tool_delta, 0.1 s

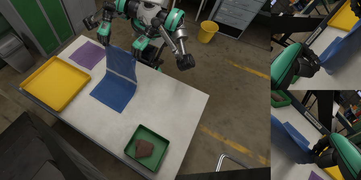R -180 741 792, -4 99 -10, -34 -11 -94, 3, tips 15 40 123, 22 57 125, 4 58 125, -12 53 122, -27 54 109. L 14 724 679, -8 99 -7, 76 11 65, 0, tips 15 -42 123, 21 -58 126, 4 -53 124, -12 -51 122, -28 -52 109. Base. Camera 1044, 1 86 50, 100 -1 0

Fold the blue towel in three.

R509452530521500500497t501512495i499493498m500496498r500500500l500501500 L514547531478500501500t502489496i499510497m500500500l500499500 B500500500
